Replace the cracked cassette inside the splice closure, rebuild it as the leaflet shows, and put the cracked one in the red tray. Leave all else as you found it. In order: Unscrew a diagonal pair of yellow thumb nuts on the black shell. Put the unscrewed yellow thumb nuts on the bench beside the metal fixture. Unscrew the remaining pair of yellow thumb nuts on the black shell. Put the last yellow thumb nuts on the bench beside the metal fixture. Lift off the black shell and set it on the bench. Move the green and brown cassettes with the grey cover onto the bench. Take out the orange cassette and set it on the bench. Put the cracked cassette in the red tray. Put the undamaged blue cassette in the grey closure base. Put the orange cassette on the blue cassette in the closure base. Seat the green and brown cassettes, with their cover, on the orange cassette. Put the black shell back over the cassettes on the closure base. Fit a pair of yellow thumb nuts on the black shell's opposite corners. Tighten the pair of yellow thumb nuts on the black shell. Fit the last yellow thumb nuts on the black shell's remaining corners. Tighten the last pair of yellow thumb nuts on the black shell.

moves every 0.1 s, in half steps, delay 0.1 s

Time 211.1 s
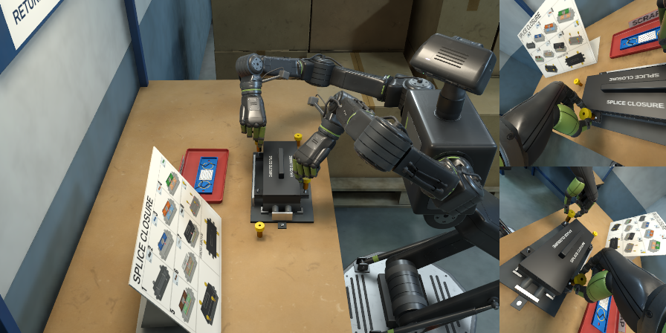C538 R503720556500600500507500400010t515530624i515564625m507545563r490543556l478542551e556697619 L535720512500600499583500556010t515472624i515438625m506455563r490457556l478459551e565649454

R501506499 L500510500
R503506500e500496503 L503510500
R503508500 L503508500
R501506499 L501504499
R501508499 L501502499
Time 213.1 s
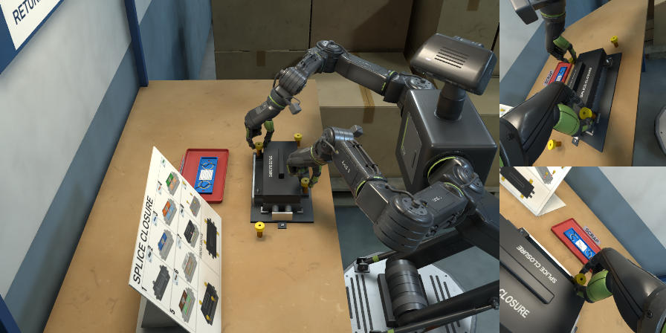C538 R503723557501600501400501490009t516530624i516564626m507545563r490543556l478542551e562687628 L535723512500600499558499419010t517471624i515437626m506455563r490457556l478459551e571672420

R501496501500590500500 L501498499501588499500
R500498500500594500500e472470425 L501498499499594499500t498487496i503515495
R501498499500600500500e481444411 L503500500499602499500
R503498500501604501500e492424400 L503500500500606497500
R503498500501608501500e502426392 L503498500500608497500
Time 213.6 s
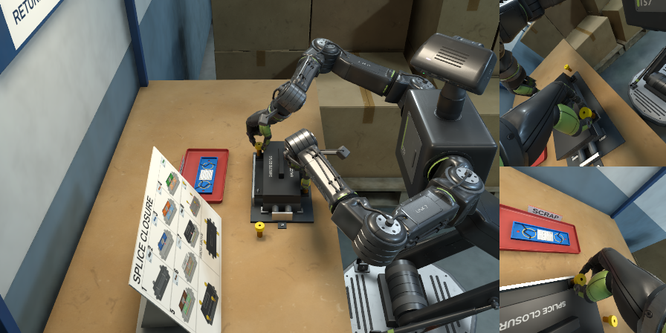C538 R503723557501600500430500571010t515530624i516563625m507545563r490543556l478542551e555677609 L535723512500600499474499403009t516470624i516437626m506455563r490457556l478459551e562686424

R501498501500608500500e503448391 L503498500500608497500
R501498501500606500500e500478397 L503498500499608499500
R501496501501582501500 L503498500499584499500
R503496500501540501500 L501498501499542499500
hold
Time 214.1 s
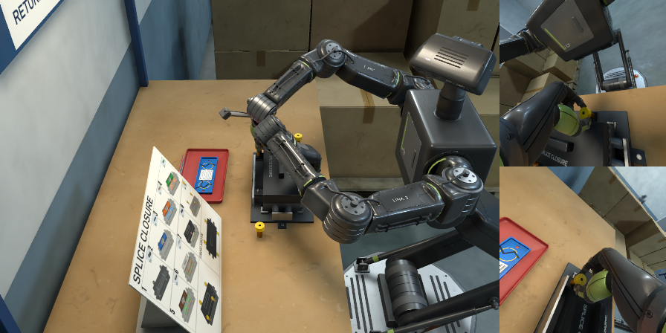C538 R503723557500600501511499599010t515530624i516563625m507545563r490543556l478542551e554667583 L535723512501600500409501459009t514470624i516436626m506455563r490457556l478459551e549690444

hold
hold
R501496501497494500500t501507498i501493498 L501498501500494500500t501494499i501508498
R501496501497482500500t499500500i500499500 L501496501500482500500t500499500i500500501
R500496503500446500500t500498500i500502500e513474532 L501496501499446501500t500502500i500498500
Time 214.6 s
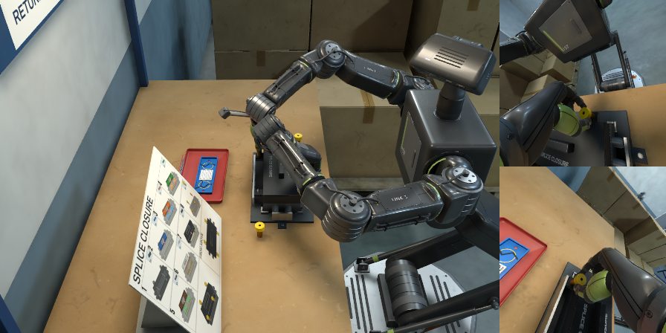C538 R503723557500600500505500600011t515529624i516564626m507545563r490543556l478542551e555667585 L535723512501600500411501454011t514471624i516436626m506455563r490457556l478459551e549690443

R500496503500410500500t500496500i500504500 L501498501500410503500t500504500i500496500
R501496501500394500500 L501498501501392501500i500497499e553490415
R503498500500392500500 L503498503503390500500
R504498501500392500500i500502500m500500501e528494594 L503498503501392499500t501500500
R503498503500394500500m500499505r500500503l501498503 L500496503500394500500t501500500i499499500m500501505r500502504l500500503e556456449
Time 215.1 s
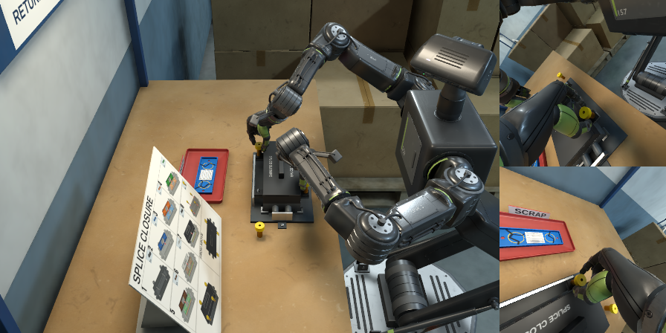C538 R503723557501600501422500563017t515525624i516568626m507545563r490543556l478542551e562661605 L535723512500600499485499401016t514475624i516432626m506455563r490457556l478459551e562686424

R501498501499404499500m500498507r500499504l500498505 L501496504501402501500m500502507l500501503
R501498501497414500500m500498508r500498507l500499504e522526578 L503498503501412501500t500501500m500502508r500502507l501502506e544432484
R501500501497418500500m500500506l500500502 L501498501503418500500m500500506e537422502
R501498501500418500500m500500502r500500503l500500502 L501496501501418501500m500499504r500500504l500500503
R501500501500418500500m499500502r500500502 L504498501500418500500m500500502r500500502l500500502
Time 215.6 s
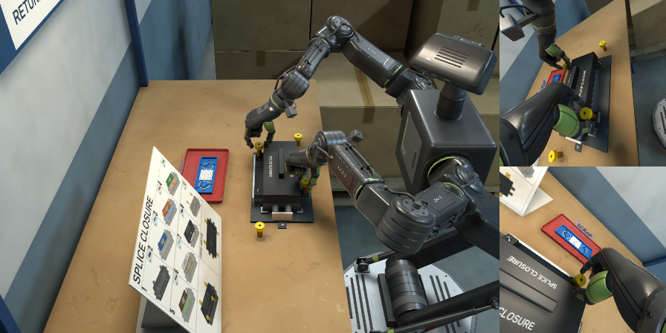C538 R504723556500600502401500484016t515525624i516569626m507543573r490541563l478540556e568667625 L535723512500600500564500423016t515475624i516431626m506457572r490459563l479461557e572669420

R501500501499418499500r500500502 L501498501500418500500m500499502r500500502l500500502
R499498501499418499500l501500502 L501498501500416500500r500500502e489442554
R500498500499416499500 L501498501500414500500
R501498501499414499500r500499501 L501496501500414500500e484442579
R501500501500412500500l500500501 L501498501500412500500
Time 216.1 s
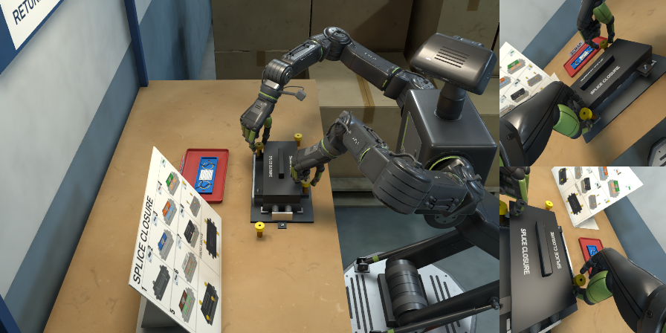C538 R503723556501600501441501419016t515525624i516570626m506543574r490541565l479540559e566681631 L535723512500600500600500490017t515475624i516431626m507456574r490459566l478461559e570654436

R503500500500406500500 L503498500501406499500
R501498499500398500500 L503498500501398499500e483462603
R501498499500392500500 L501500499499392499500
R503498500500390500500 L503500500499390499500
R504498499500410500500 L504500499500410497500e487496574
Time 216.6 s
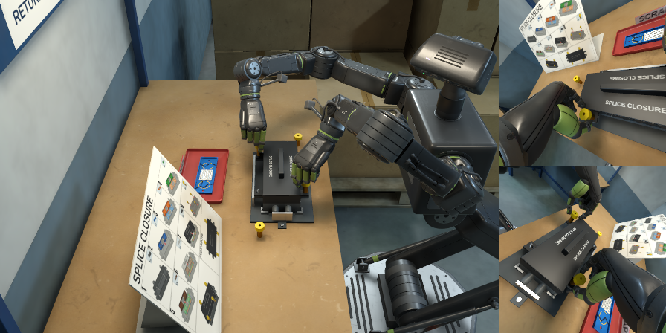C538 R503723557500600500533500405016t515525624i516570626m506543574r490540566l478540559e554690614 L534723512500600500565500576017t515475624i516431626m507456574r490459566l478461559e565646462

R503498497501452499500 L504498499501454499500
L504496499500488500500
hold
hold
L501500501
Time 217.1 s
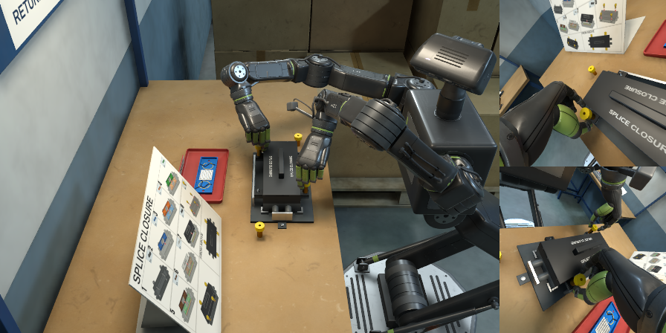C538 R503723557501600500552500414016t515525624i516570626m506543574r490540566l478540559e551689607 L535723511500600500548500588017t515475624i516431626m507456574r490459566l478461559e565646466

hold
L501500501
R501498499
hold
hold
R503498500499502501500t499504500i499495500 L503498497500502500500t501496501i500506500
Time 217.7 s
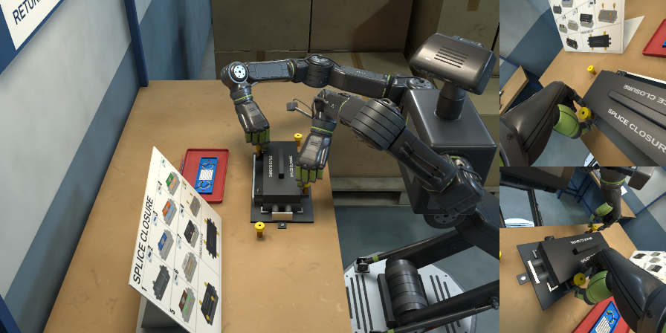C538 R503723557501600501552500414016t515525624i516570626m506543574r490540566l478540559e551689607 L535723512500600500548500588017t515475624i516431626m507456574r490459566l478461559e565646467

R504498499499504501500t499509500 L503498494499504499500t501490501
R504498499499510501500t500504500i500494500 L504498496499510499500t501495500i500507499
R503498500500522500500t500499500i500493500e510496527 L503498497500522500500t500499499i500503499
R501498499500556500500t501503499i501495499 L501498499500556500500t500494498i501508498m500500499r500500499
R501498499501592501500t502510498i501491497m500501498r500500498l501500499 L501498499500590500500t500488496i502513496m500500497r500500497l500500497
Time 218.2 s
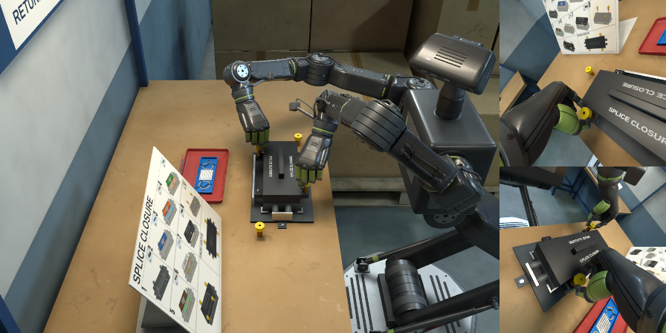C538 R503723556500600500539500408011t514527624i515565626m506543574r490540566l478540559e554689615 L535723511501600499560500580012t516472625i515435626m507456574r490459566l478461559e565646462

R501498501500606500500t502516496i502487495m501500497r500500497l501500497e550484591 L503498500501604501500t500484495i502515495l501500497e517518405
R501498501499604501500i502486495 L503498500501604501500m500500497r500500497
R503498500499598501500m500500497r500500497l501500498e547454552 L501496499500596500500m500500497r500500497l501499498
R501498499499590501500i502485496m500500497r500500497l501500498 L501496499500588500500t499486496m500500497l501500498
R501498499499586501500m500500497l500500498e528444511 L501496499501584501500m500500497r500500497l500500498
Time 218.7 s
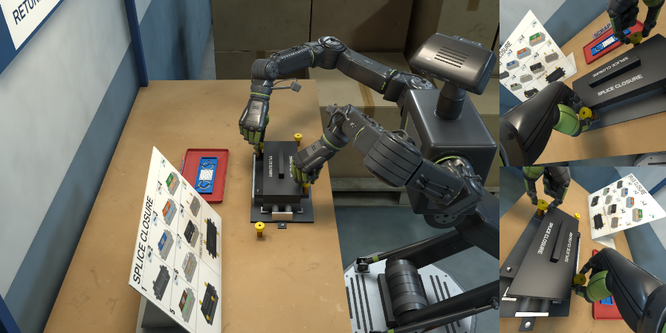C538 R503723557500600501449501414009t514530624i515564625m507543570r490540562l479540556e567680631 L535723512501600499600499500010t516471624i515436625m507456570r490459561l479460556e569655436

R501498499499586501500m500500497r500500497l500500498 L501496499501584501500m500500497l500500498
R503498500499584501500 L501496499501584499500m500500497r500499497l500500498e519552435
R501498501499584501500m500500497r500501497l500501498 L501498499501584499500
R500498500500584500500e492452453 L501498499501582499500i503515495m500500497r500499498l500499498
R501498499500584500500t501510497i501490497m500500497r500501498l500501498 L501496499501580499500e487568473
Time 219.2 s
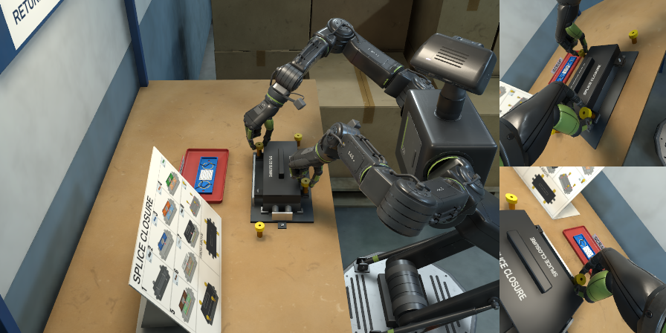C538 R503723557500600500403500475009t515530624i515564626m507544566r490540558l479540553e569666625 L535723512501600499570499429009t515470624i515436625m507456566r490459558l479460553e572669421

R501498499500586500500t501506498i501494498m500501498r500501499 L501498499501584499500e469588486
R500498500500590500500t501508498i501493498l500501499 L501498499501590499500m500499498r499499499l500499499
R501498501500596500500t501510498i501491498r499501499 L501498499501596499500
R501498501500604500500t502513497i501491497r499501499e474484404 L501498501500604497500
R501498501500608500500t502514497i501489497r500501499 L501498501500608497500
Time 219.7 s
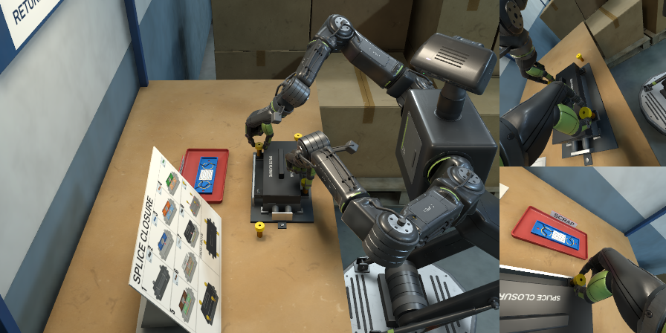C538 R503723557500600500412500548011t514528624i515563625m507544563r490541557l478542551e564659610 L535723512500600499503499400010t515470624i516436625m507455563r490458556l478458551e565684421

R501498501500610500500t503516496i502488496r500501499 L501498501500610497500
R503498500499610499500e478518405 L503498503499610499500
R501498501499610499500t503516495i502487496 L503498503499610499500
R503498500500582500500m500501499 L504496501499582499500e467500568
R504498501500538500500t503515496 L503496503499538499500
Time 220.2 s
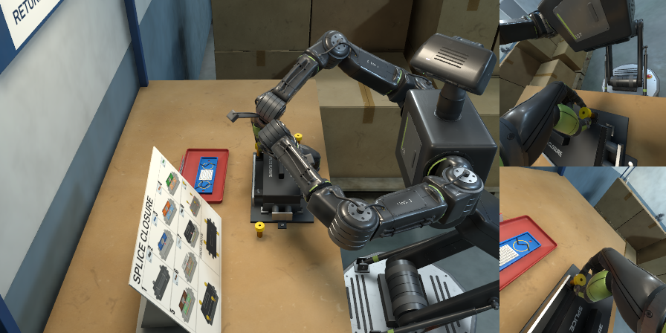C538 R503723557500600500495500600010t514529624i515563625m507544563r490543556l478542551e557662585 L535723512500600500416500445010t514470624i516436625m507455562r490458556l478458551e550690441

hold
L504496501500500500500t503487496r500499499
R501498501
hold
Rt501511497i501491497 Lt502490497i501510497
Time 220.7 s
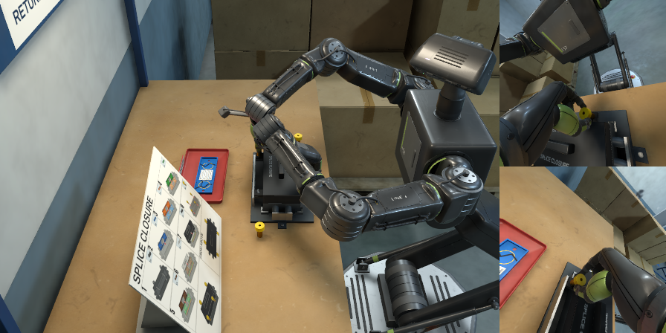C538 R503723557500600501512499599010t515529624i515563625m507545562r490543556l478542551e556664582 L535723512501600499408501460010t514471624i516437625m507455562r490457556l478458551e549690445

R501496501500494500500t500503499i500497499 L501496501500494500500t500497499i500503499
R501496501500480500500t500499500i500501500 L501496501501478501500t500501500i500498500
R501496501499442501500t500497500i500503500e516472535 L503496500500440503500t500503500i500496500
R501496501499406501500t500496500i500504500 L503496500499406501500t500503500
R504496501500392500500 L503496500500392500500e553486417
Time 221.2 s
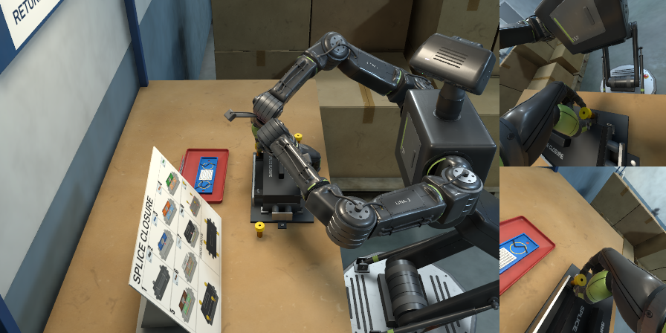C538 R503723557500600500471500596015t515526624i515567625m507545562r490543556l478542551e559659590 L535723512500600499432499427015t514474624i516433625m507455562r490457556l478458551e553689435

R503498503500392500500m500499502r500499501l500499501 L500498503501390501500t500502500m500500501r500501501l500500501
R501498501500392500500i500501500m500498506r500497503l500500503e526492593 L500498503501390501500m500501503r500502502
R501498501500396500500m500498507r500498506l500499504 L500498503503394500500t501501500m500501504r500501504l500501503e556460449
R501498501500404500500m500499507 L501498501503404500500i499499500m500501507r500501504l500501503
R501500501500412500500m500500505r500500503l501498504 L503498503501412501500l501502505
